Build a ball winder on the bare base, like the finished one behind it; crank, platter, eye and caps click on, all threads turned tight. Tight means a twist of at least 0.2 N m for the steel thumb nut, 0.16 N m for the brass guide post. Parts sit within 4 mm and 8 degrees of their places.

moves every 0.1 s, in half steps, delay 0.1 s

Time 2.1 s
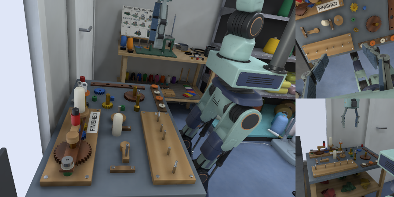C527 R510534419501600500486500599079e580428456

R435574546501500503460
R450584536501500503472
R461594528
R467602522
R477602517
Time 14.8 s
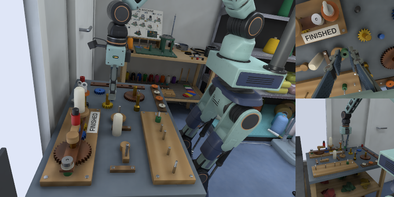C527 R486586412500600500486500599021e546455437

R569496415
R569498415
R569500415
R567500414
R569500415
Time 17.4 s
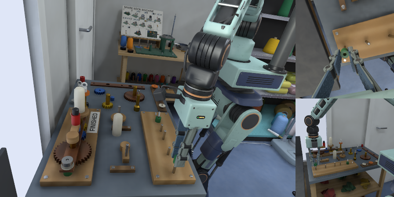C527 R536592349500600500486500599021e571463405

R500512500
R500510500
R500510500
R498510499
R500512500
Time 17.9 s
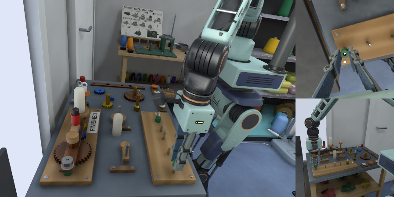C527 R536595349500600500486500599021e570465404

R500512500
R502512501
R502510501
R500512500
R500512500
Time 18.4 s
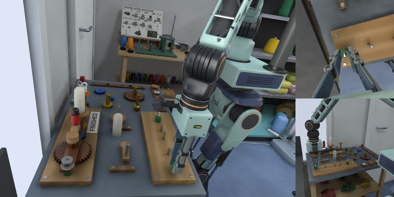C527 R536598349500600500486500599021e570467403

R500510500
R500510500
R500512500
R500510500
hold
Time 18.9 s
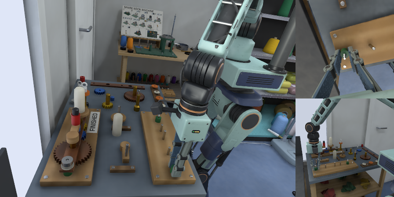C527 R536601349500600500486500599021e569469402

hold
R500500500502500501511
hold
R500500500500500500500
hold
hold
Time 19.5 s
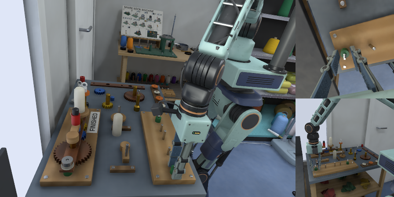C527 R536601349500600501486499599032e570469401

hold
R501468498
R498438503
R485428526
R469436551
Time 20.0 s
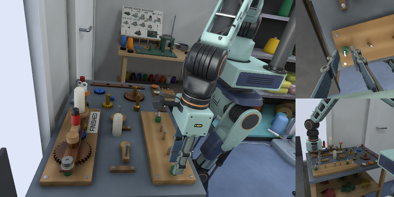C527 R536592350500600500486500599032e571461406

R452458572
R443484585501498498503
R440496590
R439500592501500498508
R440500593
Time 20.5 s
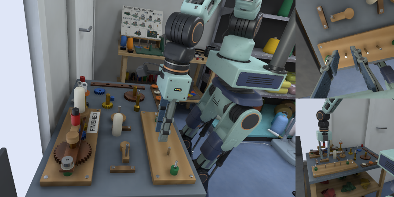C527 R522585371501600500485500599037e563453419

R440500593502500501506
R438500593
R439500592500498500507
R440502590
R440500593502500501507e474500538
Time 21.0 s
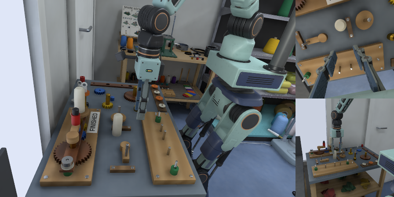C527 R505585397501600500485501599052e553451433

R441500591
R441500588502500501506
R440500590
R441502591500500500503
R440504593
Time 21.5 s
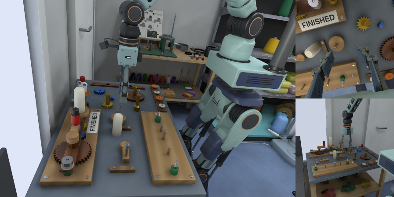C527 R489585422501600500485500599065e545452445

R440506593
R440508593502498501500
R442512589
R441518591
R442528589
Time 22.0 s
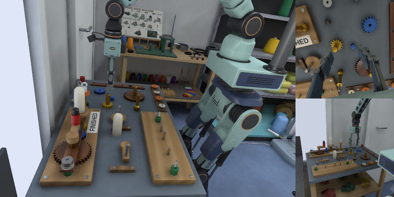C527 R472587447501600500484500599066e535460458

R448540579
R455550567
R473554544
R489548519
R496526502
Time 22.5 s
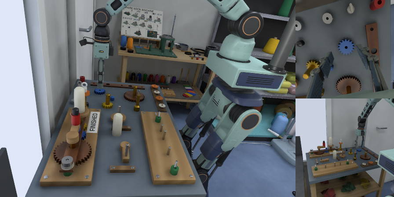C527 R461600465501600500484500599066e526473466

R498508499
hold
hold
R500510500
R500520500
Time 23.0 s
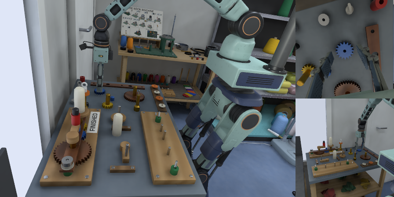C527 R461602465500600500484500599066e526474466

R501522498
R501516498
hold
R500504500
R500500500500500500473
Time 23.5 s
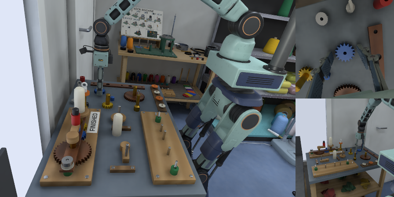C527 R461606465501600500484500599066e525476466

hold
hold
hold
hold
hold
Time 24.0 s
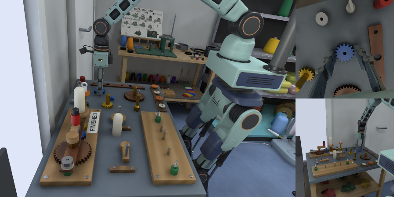C527 R461606465501600500484500599051e525476466

hold
hold
R504472498498498499500
R510444490498496499500
R529434468500492500500
R551442444500486500500
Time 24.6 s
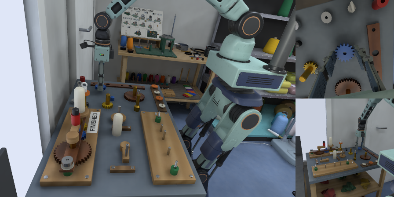C527 R464597462500600499480501598051e529468465

R562456427500480500500
R566472425501478498500
R568482421501478498500
R567486423501480498500
R569490420498480499500
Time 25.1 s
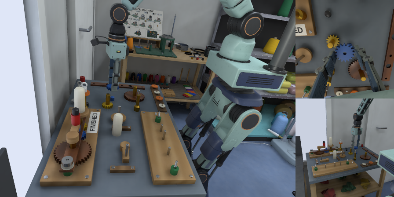C527 R482589441500600500462500592051e540454455

R572494419498478499500
R570496422501478498500
R568498421501480498500
R568500421500480500500
R571500421498478499500
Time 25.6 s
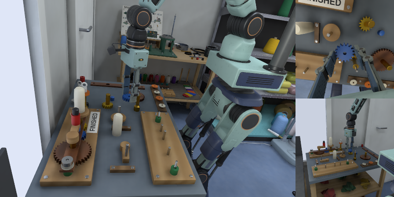C527 R502588419500600501444500583051e549448445

R570500418498478499500
R571500421499478497500
R572500419498478499500
R570500422500480500500
R568500421500480500500
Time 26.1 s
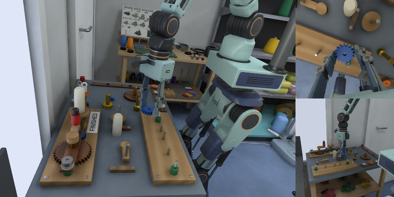C527 R521588397500600500428500569050e558447434

R562500427500480500500
R546508448498486499500
R530514467498492499500
R514510483
R503502495500498500500
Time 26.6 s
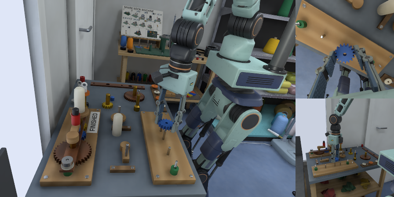C527 R532590384500600500420500561050e562448426

hold
R499500502
hold
R500506500
R500510500
R500512500
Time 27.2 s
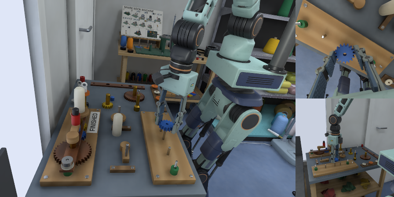C527 R532590384500600500420500560050e561449426

R499510502
R499510502
R500510500
R498510499
R498510499
